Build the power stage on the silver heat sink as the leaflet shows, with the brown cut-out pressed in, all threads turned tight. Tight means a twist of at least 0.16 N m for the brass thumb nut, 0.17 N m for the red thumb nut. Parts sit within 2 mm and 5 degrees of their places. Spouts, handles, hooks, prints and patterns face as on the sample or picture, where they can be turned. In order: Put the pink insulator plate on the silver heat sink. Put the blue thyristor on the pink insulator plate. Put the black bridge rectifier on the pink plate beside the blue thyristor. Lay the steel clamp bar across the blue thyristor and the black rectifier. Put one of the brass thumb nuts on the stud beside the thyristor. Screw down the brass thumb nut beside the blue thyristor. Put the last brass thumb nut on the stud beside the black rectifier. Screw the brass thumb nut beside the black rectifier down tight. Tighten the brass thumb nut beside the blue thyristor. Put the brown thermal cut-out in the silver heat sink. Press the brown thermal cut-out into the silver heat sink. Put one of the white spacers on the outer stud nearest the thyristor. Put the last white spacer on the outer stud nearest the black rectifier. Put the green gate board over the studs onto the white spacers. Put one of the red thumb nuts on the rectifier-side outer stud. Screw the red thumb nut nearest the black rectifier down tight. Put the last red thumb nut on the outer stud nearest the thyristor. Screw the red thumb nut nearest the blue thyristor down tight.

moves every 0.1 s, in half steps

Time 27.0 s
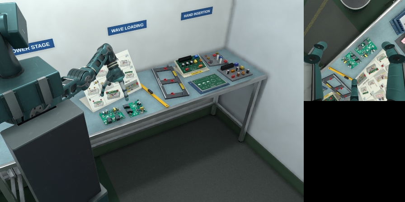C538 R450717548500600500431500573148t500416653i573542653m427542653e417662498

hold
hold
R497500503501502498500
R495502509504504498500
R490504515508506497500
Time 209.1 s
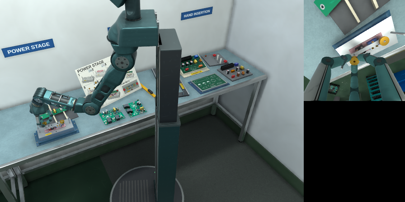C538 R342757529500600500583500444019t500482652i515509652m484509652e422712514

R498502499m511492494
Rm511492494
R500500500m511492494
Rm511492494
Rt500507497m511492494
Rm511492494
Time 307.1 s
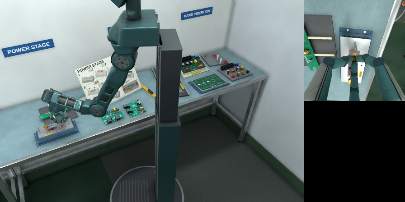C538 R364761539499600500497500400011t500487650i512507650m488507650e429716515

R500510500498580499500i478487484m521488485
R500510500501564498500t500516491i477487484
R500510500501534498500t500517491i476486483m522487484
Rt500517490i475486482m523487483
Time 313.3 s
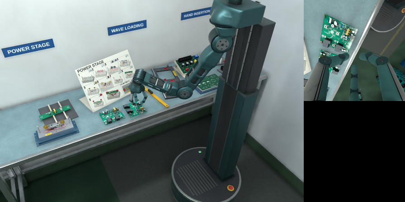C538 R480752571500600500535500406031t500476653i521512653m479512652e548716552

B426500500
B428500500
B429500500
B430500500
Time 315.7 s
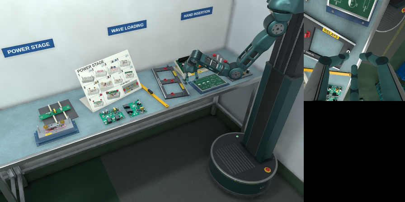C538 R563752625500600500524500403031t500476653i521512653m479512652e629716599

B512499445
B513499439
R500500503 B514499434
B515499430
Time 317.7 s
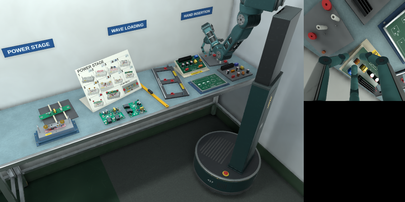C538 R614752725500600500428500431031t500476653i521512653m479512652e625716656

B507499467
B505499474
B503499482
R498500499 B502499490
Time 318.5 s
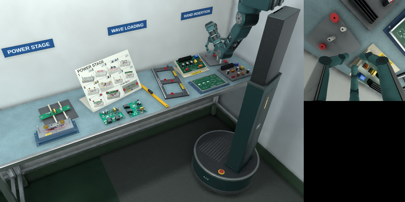C538 R624752731500600500421500439031t500476653i521512653m479512652e628716660

R497512521500488500500t500507497i492495496m508495496
R493522542500478500500t500503500i498499500m502499500
R489530562500466500500t500504499i495497498m505497498
R485540582500454500500t500511496i487492494m513493494
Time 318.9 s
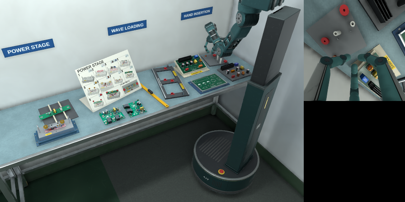C538 R623756739500600499432499427022t500480652i516509651m484510651e627714664

R485546592502448501500t500501500i499500500m500500501
R486544588503452500500t500504498i495497498m505497498
R487536573503460500500t500493503i509505504m492505504
R491524550503472500500
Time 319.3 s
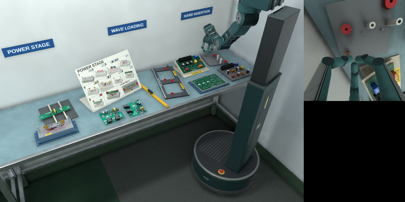C538 R620765757501600499461499408011t500485650i511506649m489507649e627705677

R495514530502484501500
R498508514502492501500
hold
hold
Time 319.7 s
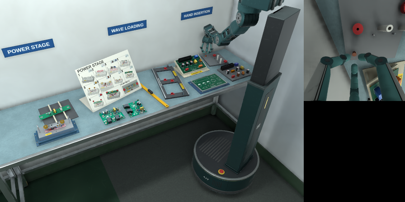C538 R619767761500600499468500405024t500480652i518510652m482510652e627702680

hold
hold
R500502500
R500506500
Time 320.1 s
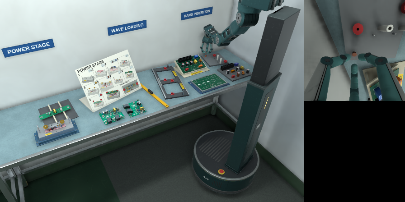C538 R619768761500600500468500405024t500480652i518510652m482510652e627702680

R500512500
R500516500
R500522500
R500526500502500501500
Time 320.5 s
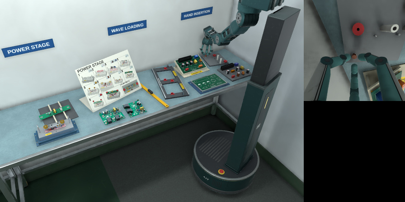C538 R619772761500600500468500405024t500480652i518510652m482510652e627701681

R500524500
R500520500
R500514500
R500508500
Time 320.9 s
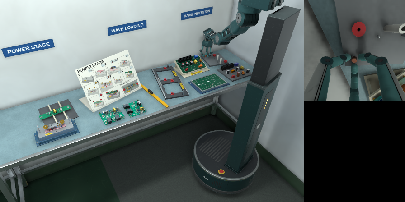C538 R619776761500600500468500405024t500480652i518510652m482510652e627700682

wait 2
R500500500
hold
Rt500503500i499499500m501499500
Rt500505500i497498500m503498500
Rt500505500
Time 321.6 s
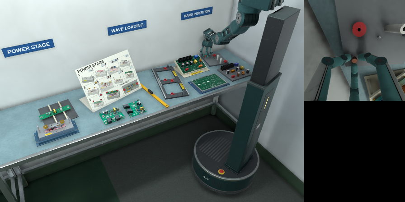C538 R619776761500600500468500405021t500482652i517510652m483510652e626700682

Rt500505500i497498500m504498500
Rt500505500i497498500m504498500
Rt500505500i497498500
Rt500500499i496498500m499500500
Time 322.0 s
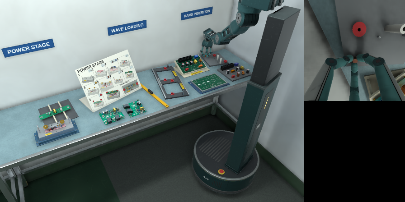C538 R619776761500600500468500405013t500488653i514508652m487508653e626700682

Rt500503498i497498498m504498498
Rt500506497i494496496m508496496
Rt500504499i497498498m505497498
R500498500t500503499
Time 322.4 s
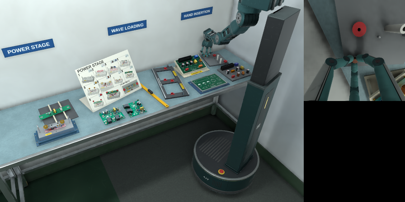C538 R619776761500600500468500405011t500488652i513507652m487507652e627700682

R500490500
R501480498i496498498
R511466491500510500500m505497497
R525454480500524500500
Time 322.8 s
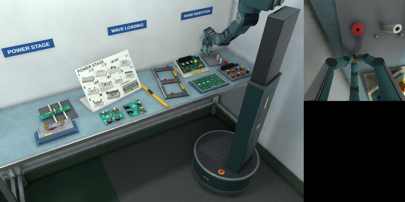C538 R620772760500600500466500406011t500488652i513507652m487507652e627702680

R544448464500540500500t500504498i495498498
R556446453500552500500i495497497m506497497
R564446447500558500500t500505498i494497497
R563448448498558499500
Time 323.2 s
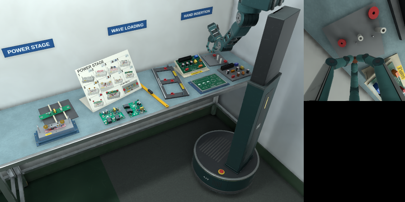C538 R631760751499600502435501424011t500488652i513507652m487507652e631709672

R555456454497552500500
R544466464497544500500
R532478475498530499500
R520486486498518499500
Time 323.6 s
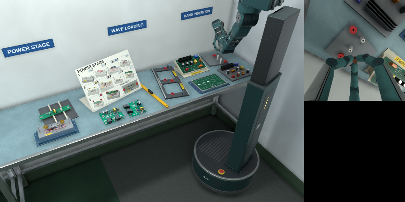C538 R641753743499600502414500448011t500489652i513507652m487507652e633711669

R508492494498508499500
hold
hold
hold
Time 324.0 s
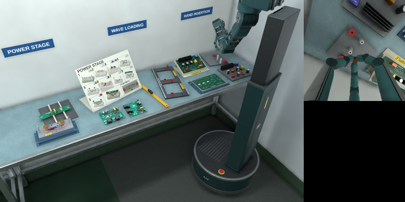C538 R642752742500600501413500451011t500489652i513507652m487507652e633711670

hold
hold
B500500501
B499500506
B497500514
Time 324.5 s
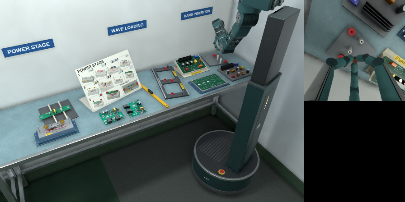C538 R640752742500600501413500450011t500489652i513507652m487507652e633711670

B496500523
R500500497 B495500530
B494500536
R498500499 B492500542
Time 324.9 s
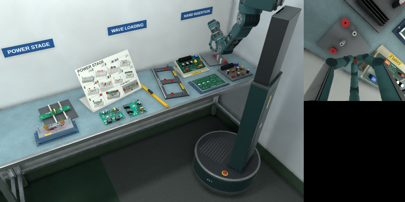C538 R629752738500600501418500442011t500489652i513507652m487507652e630711666

B491500549
B490500555
R498498499 B489499561
B488499566
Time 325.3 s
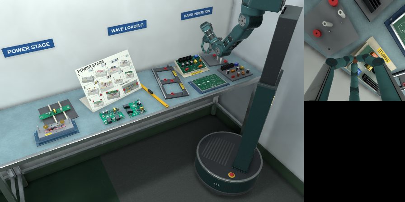C538 R610752729500600501429500429011t500489652i513507652m487507652e624711659

B487499570
R500500500 B486499573
B486499576
B486499579
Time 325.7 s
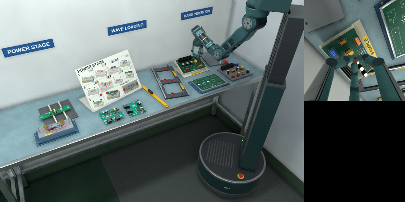C538 R589752713500600501447500415011t500489652i513507652m487507652e618711647

R500500500 B485499582
B485499584
Ri494498497 B485499584
Ri494498497 B485499585
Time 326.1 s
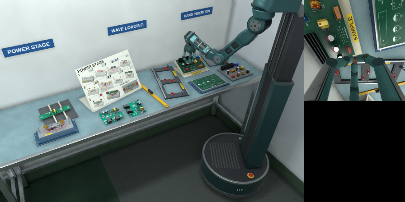C538 R572752693499600501467500406011t500489652i513507652m487507652e614711633

Ri494498497 B485499584
Ri494498497 B485499583
Ri494498497 B485499581
Ri494498497 B486499578
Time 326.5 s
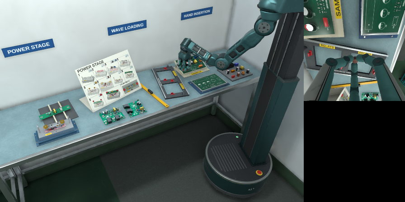C538 R557752663499600500494500400011t500489652i513507652m487507652e614711619

Ri494498497 B486499575
Ri494498497 B487499571
Ri494498497 B488499567
Ri494498497 B489499562
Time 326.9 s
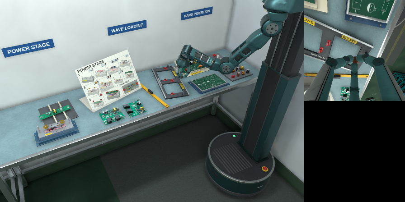C538 R552752638499600500515500401011t500489652i513507651m487507652e617711607

Rt500505497i494498498 B489499557
Ri494499498 B491499550
Ri494498498 B492499544
R500500503i494498497 B493499538
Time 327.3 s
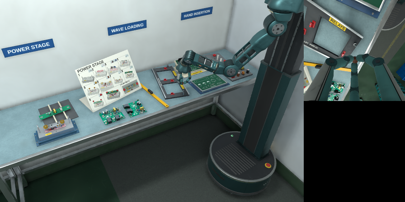C538 R552752620499600500530500405011t500489652i513507652m487507652e621711598

Ri494498497 B494499531
Rt500504498i494498497 B496499523
Ri494499498m507496497 B497499516
R499500502i494499498 B499499509
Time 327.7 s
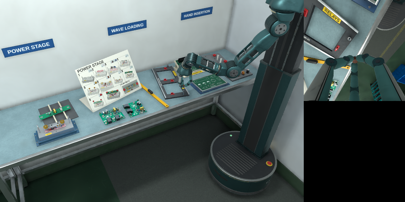C538 R553752613499600500536500407011t500488652i513507652m487507652e623711595

Ri494499498
Ri494498497 B504499500
Ri494498497 B509499499
Ri494498497 B515499499
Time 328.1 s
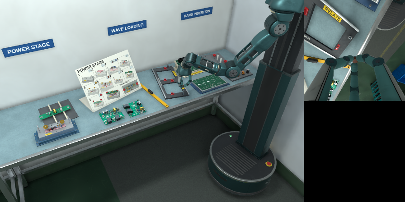C538 R551751613499600500535500406011t500488652i513507652m487507652e622711594

Ri494499497 B520499500
Ri494499498 B525500501
Ri494499498 B530500502
Ri494498498 B534500500
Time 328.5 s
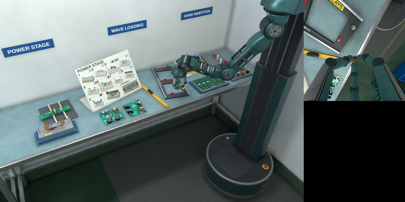C538 R541752607499600500534500406011t500488652i513507652m487507652e613711589

Ri494498497 B539500499
Ri494498497 B543500498
Ri494498497 B548500497
Ri494499497 B552500496
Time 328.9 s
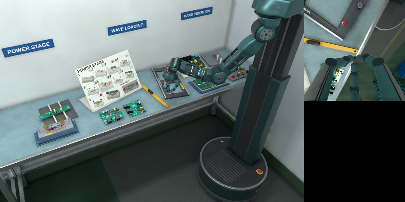C538 R526752598499600500533500406011t500488652i513507652m487507652e598711579

Ri494499497 B555500496
Ri494499497 B558500495
Ri494499497 B561500494
Ri494499498 B565500493
